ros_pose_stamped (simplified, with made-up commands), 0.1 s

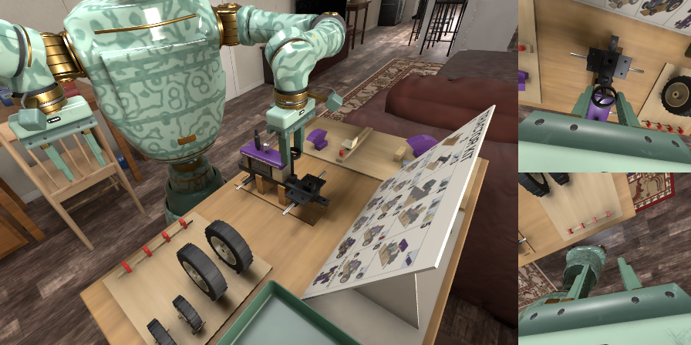R 386 -241 232, 1 1 -100, 17 -99 0, 47. L 515 157 164, -1 0 -100, 34 -94 -1, 41. Base. Camera 917 -126 498, -71 34 -61, 50 86 -9
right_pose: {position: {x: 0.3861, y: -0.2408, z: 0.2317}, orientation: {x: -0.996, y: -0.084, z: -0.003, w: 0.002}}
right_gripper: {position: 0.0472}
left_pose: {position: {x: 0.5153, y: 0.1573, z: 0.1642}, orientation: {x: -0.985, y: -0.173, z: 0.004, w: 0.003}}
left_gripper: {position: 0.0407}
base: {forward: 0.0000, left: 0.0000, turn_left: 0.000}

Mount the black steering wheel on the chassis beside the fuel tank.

right_pose: {position: {x: 0.3862, y: -0.2409, z: 0.2317}, orientation: {x: -0.996, y: -0.084, z: -0.003, w: 0.002}}
left_pose: {position: {x: 0.5149, y: 0.1570, z: 0.1597}, orientation: {x: -0.985, y: -0.173, z: 0.003, w: 0.003}}
left_gripper: {position: 0.0308}
base: {forward: 0.0000, left: 0.0001, turn_left: 0.000}
